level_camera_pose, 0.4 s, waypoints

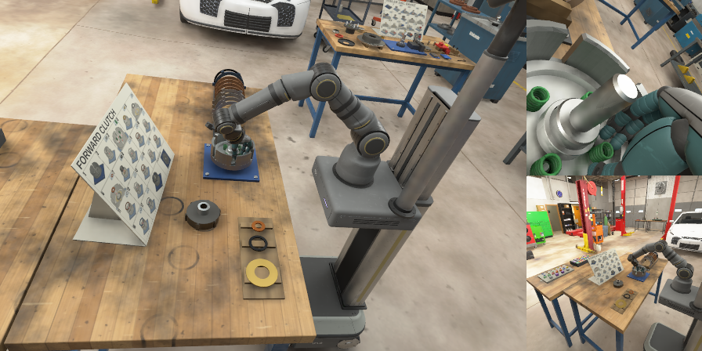R 43 738 991, 1 100 3, 69 -3 72, 22, tips 12 22 104, 20 57 106, 6 57 105. Base. Camera 1660, 11 63 77, 99 -17 0
R511684498501600503569497572022t500500500i500500500m500500500 B500500500

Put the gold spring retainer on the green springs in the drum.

R511658498501600503570497572023
